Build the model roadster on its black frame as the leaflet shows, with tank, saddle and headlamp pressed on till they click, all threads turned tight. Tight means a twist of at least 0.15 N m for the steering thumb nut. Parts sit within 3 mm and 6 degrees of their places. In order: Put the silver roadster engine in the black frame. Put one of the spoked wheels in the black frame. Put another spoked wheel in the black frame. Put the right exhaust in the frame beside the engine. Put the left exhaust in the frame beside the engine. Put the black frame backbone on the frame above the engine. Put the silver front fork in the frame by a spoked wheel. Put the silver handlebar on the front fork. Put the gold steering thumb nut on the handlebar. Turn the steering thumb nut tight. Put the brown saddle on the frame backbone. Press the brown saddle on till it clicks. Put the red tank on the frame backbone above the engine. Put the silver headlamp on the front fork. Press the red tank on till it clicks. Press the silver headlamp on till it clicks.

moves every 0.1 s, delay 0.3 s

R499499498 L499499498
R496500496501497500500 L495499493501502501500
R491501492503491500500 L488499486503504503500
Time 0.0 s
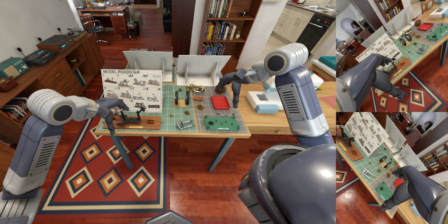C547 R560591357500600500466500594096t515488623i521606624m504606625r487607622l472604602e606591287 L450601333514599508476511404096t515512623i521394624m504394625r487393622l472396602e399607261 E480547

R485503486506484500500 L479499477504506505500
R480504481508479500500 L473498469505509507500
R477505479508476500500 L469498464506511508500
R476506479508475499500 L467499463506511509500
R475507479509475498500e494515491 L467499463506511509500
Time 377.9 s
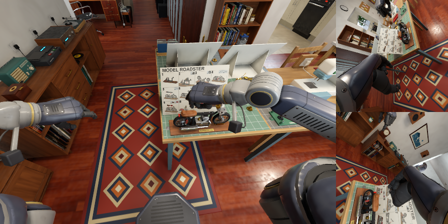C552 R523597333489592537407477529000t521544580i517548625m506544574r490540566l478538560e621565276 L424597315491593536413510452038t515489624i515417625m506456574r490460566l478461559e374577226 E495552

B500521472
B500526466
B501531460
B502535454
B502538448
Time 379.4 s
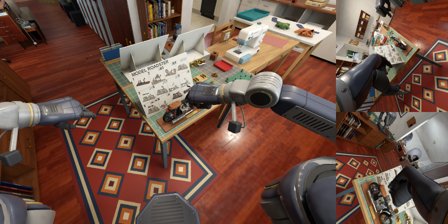C552 R522597332488592537407477529000t521544580i517548625m506544574r490540566l478538560e619565275 L423597314490593535413509452038t515489624i515417625m506456574r490460566l478461559e373577224 E495552

B504562417
B504562417
B504561418
B504559420
B505557421
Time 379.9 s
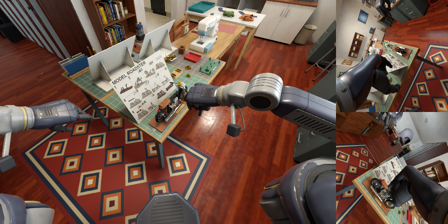C552 R520596330488592538407477529000t521544580i517548625m506544574r490540566l478538560e618564275 L421597312491593536413510452038t515489624i515417625m506456574r490460566l478461559e373579220 E495552

B505556423
B505556426
B503553430
B502549434
B502545439
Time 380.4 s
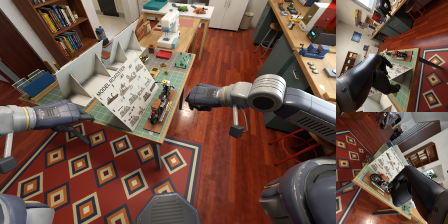C553 R523597327489592537407477529000t521544580i517548625m506544574r490540566l478538560e623565266 L424597309491593535413510452038t515489624i515417625m506456574r490460566l478461559e377578214 E495552

B502541443
B502538448
B501535453
B501530459
B501526465
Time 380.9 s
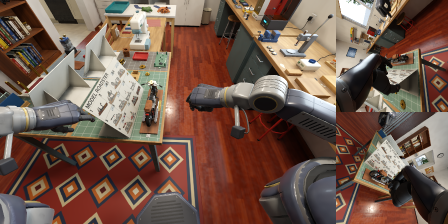C553 R522597328488592537407477529000t521544580i517548625m506544574r490540566l478538560e622565267 L424597309491593535413510452038t515489624i515417625m506456574r490460566l478461559e376578215 E495552

B501521472
B500516478
B500511485
B500507491
hold
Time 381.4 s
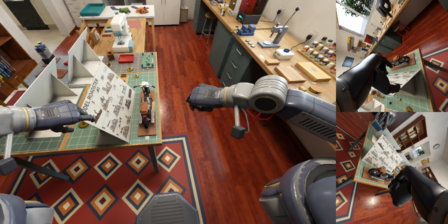C553 R523597328488592537407477529000t521544580i517548625m506544574r490540566l478538560e623565268 L424597309491593535413510452038t515489624i515417625m506456574r490460566l478461559e377578215 E495552

B500503500
B500506501
B500511500
B500515500
B500519500
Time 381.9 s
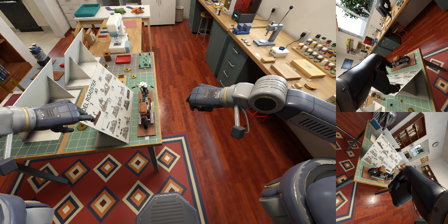C553 R522597327488592537407476529000t521544580i517548625m506544574r490540566l478538560e621565267 L424597309490593535413509452038t515489624i515417625m506456574r490460566l478461559e374578215 E495552

B500522500
B500526500
B500530500
B500533500
B500537500
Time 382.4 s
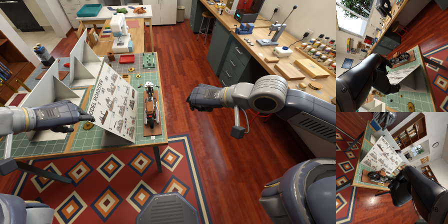C553 R522597327488592537407477529000t521544580i517548625m506544574r490540566l478538560e621565267 L424597309491593535413509452038t515489624i515417625m506456574r490460566l478461559e375578215 E495552

B500540500
B500543500
B500546500
B500549500
B500552500
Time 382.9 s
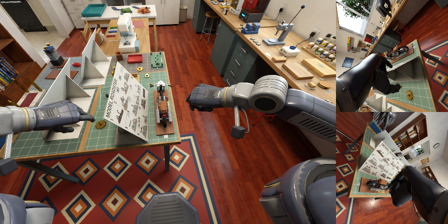C553 R522597328488592537407477529000t521544580i517548625m506544574r490540566l478538560e624565267 L424597309490593535413509452038t515489624i515417625m506456574r490460566l478461559e377578215 E495552

B500555500
B500557500
B500559500
B500561500
B500563500
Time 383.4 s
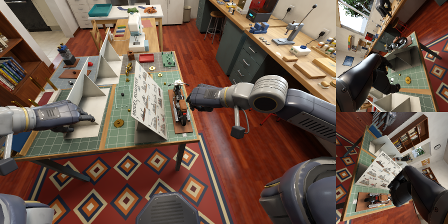C553 R522597328488592537407477529000t521544580i517548625m506544574r490540566l478538560e621565267 L424597309491593535413509452038t515489624i515417625m506456574r490460566l478461559e375578215 E495552

B500565500
B500566499
B500567499
B500569500
B500570500
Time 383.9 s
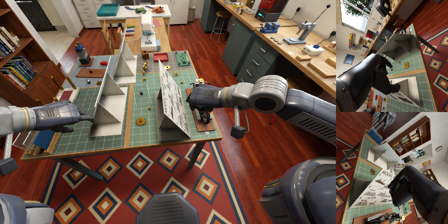C553 R522597328488592537407477529000t521544580i517548625m506544574r490540566l478538560e621565267 L424597309491593535413510452038t515489624i515417625m506456574r490460566l478461559e375578215 E495552

B500570500
B500570500
B500570500
B500570500
B500569500
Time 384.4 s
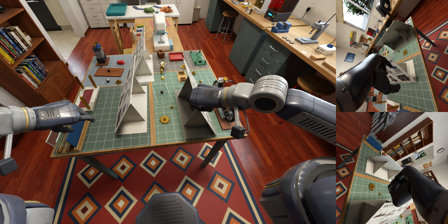C553 R522597328488592537407477529000t521544580i517548625m506544574r490540566l478538560e622565267 L424597309491593535413510452038t515489624i515417625m506456574r490460566l478461559e375578215 E495552

B500569500
B500568500
B500568500
B500566500
B500565500
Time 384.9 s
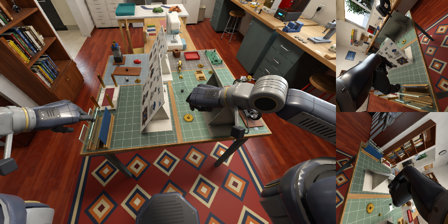C553 R522597328488592537407477529000t521544580i517548625m506544574r490540566l478538560e622565267 L424597309491593535413510452038t515489624i515417625m506456574r490460566l478461559e375578215 E495552

B500563500
B500561500
B500559500
B500557499
B500555499
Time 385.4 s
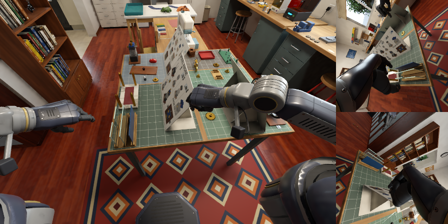C553 R522597328488592537407477529000t521544580i517548625m506544574r490540566l478538560e625565268 L424597309491593535413510452038t515489624i515417625m506456574r490460566l478461559e379578216 E495552

B500552500
B500549500
B500547500
B500544500
B500540500
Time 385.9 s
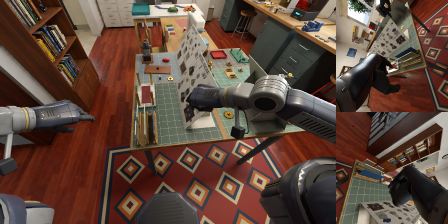C553 R522597328488592537407477529000t521544580i517548625m506544574r490540566l478538560e622565267 L424597309491593535413510452038t515489624i515417625m506456574r490460566l478461559e376578215 E495552

B500536500
B500533500
B500530500
B500527500
B500523500
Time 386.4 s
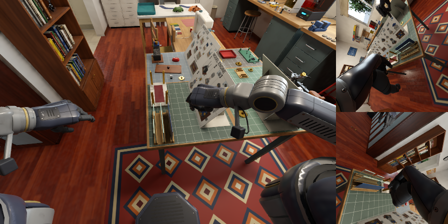C553 R523597328488592537407477529000t521544580i517548625m506544574r490540566l478538560e622565267 L424597309491593535413510452038t515489624i515417625m506456574r490460566l478461559e376578215 E495552

B500519500
B500515500
B500511500
B500507500
hold
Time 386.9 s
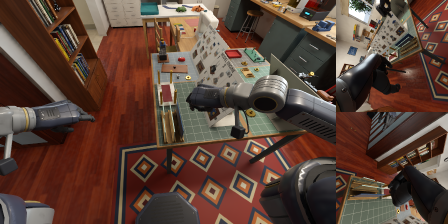C553 R523597328489592537407477529000t521544580i517548625m506544574r490540566l478538560e623565267 L424597309491593535413510452038t515489624i515417625m506456574r490460566l478461559e377578215 E495552

hold
hold
B500501499
B500504495
B500508488
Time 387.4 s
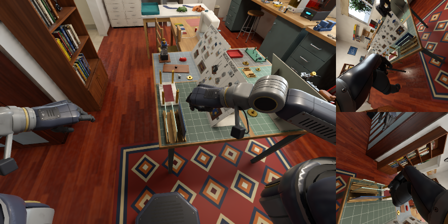C553 R522597328488592537407477529000t521544580i517548625m506544574r490540566l478538560e622565267 L424597309491593535413510452038t515489624i515417625m506456574r490460566l478461559e375578215 E495552

B500513481
B500519475
B500523468
B500527461
B500532455
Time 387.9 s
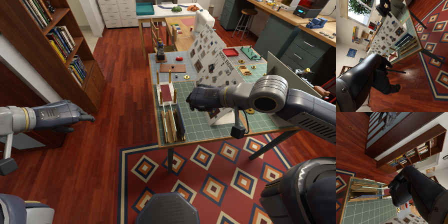C553 R522597327488592537407476529000t521544580i517548625m506544574r490540566l478538560e621565267 L424597309490593535413509452038t515489624i515417625m506456574r490460566l478461559e374578215 E495552

B501536450
B501539445
B501543439
B501546434
B502549431
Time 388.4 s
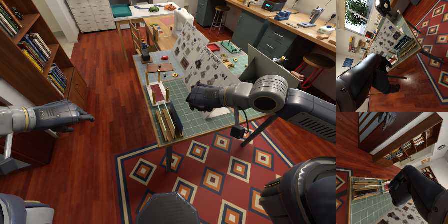C553 R522597328488592537407476529000t521544580i517548625m506544574r490540566l478538560e621565268 L424597309490593535413510452038t515489624i515417625m506456574r490460566l478461559e375578215 E495552

B502552428
B502554424
B503555421
B503557420
B503558418
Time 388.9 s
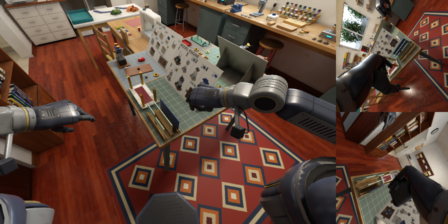C553 R522597328488592537407476529000t521544580i517548625m506544574r490540566l478538560e621565268 L424597310491593535413510452038t515489624i515417625m506456574r490460566l478461559e375578216 E495552

B503558417
B503558417
B503558418
B503558419
B502556420
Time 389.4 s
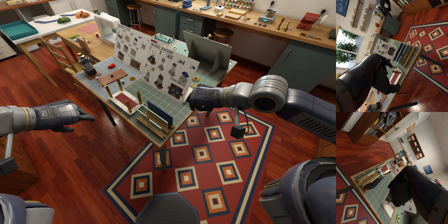C553 R522597328488592537407477529000t521544580i517548625m506544574r490540566l478538560e622565268 L424597310491593535413510452038t515489624i515417625m506456574r490460566l478461559e375578216 E495552

B502555422
B502553425
B502550428
B502547432
B502545437
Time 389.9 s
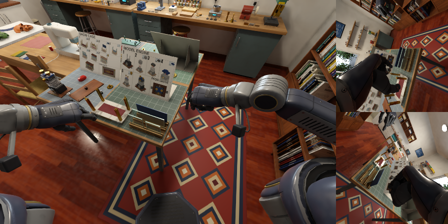C552 R525597331489592537407477529000t521544580i517548625m506544574r490540566l478538560e625566271 L426597312491593536413510452038t515489624i515417625m506456574r490460566l478461559e378577223 E495552

B501542441
B500539446
B500535452
B501530458
B501525464
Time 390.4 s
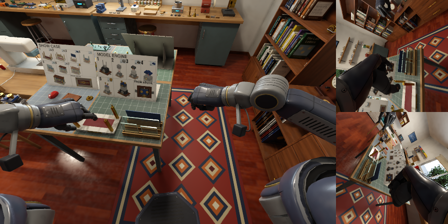C552 R525597330488592537407477529000t521544580i517548625m506544574r490540566l478538560e625566270 L426597312491593536413510452038t515489624i515417625m506456574r490460566l478461559e377577222 E495552

B501521470
B500517477
B500512483
B500507490
hold
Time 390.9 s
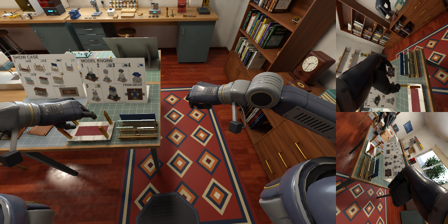C552 R522597332488592537407477529000t521544580i517548625m506544574r490540566l478538560e620565276 L423597314490593535413509452038t515489624i515417625m506456574r490460566l478461559e373577225 E495552

B502504501
B505510504
B510517507
B514523510
B518530513
